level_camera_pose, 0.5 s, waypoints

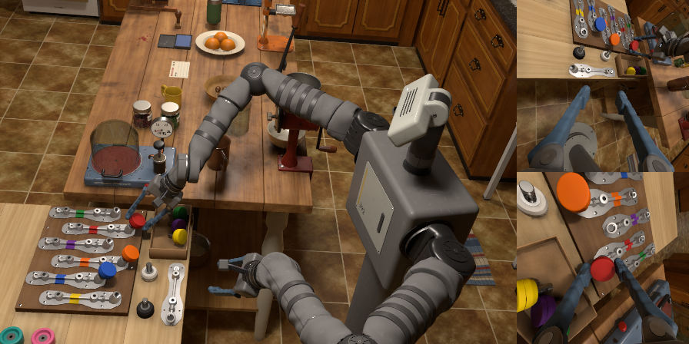R -247 1331 1307, -58 81 -6, -81 -56 16, 46. L 9 1224 1010, -52 70 48, 27 -40 87, 53. Camera 1346, 6 65 76, 100 -9 0
R438833577442581494419444516046 L502806503448570548527460587053

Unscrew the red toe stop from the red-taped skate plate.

R438832576439579497459472587056 L502806502
